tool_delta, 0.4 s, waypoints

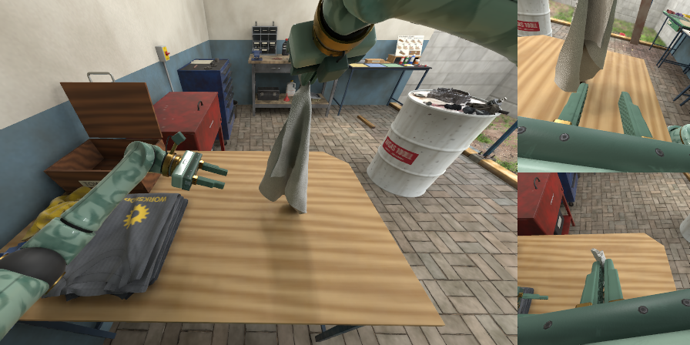R 101 91 389, 0 63 78, 98 -15 13, 4. L -108 350 363, 94 35 -2, -2 -1 -100, 44. Base. Head 0 42. Camera 1387, 0 67 74, 100 0 0

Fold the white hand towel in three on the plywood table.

R500500500500500501499 B500500500 E500500
